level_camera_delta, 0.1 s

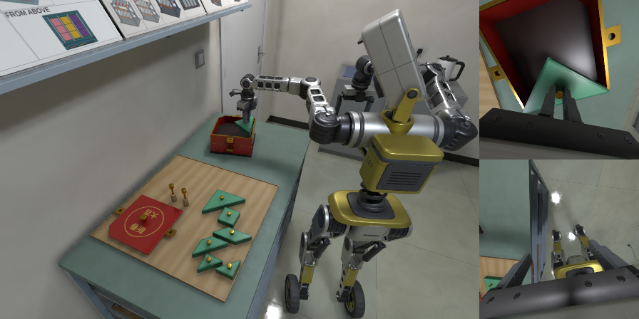R 488 511 972, 0 100 0, 100 0 -6, 110. L 48 658 1164, 0 100 0, 63 0 78, 15. Base. Camera 1664, 1 62 78, 100 -2 0

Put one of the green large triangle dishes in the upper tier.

R500500500 L499514500500500500485 B500500500
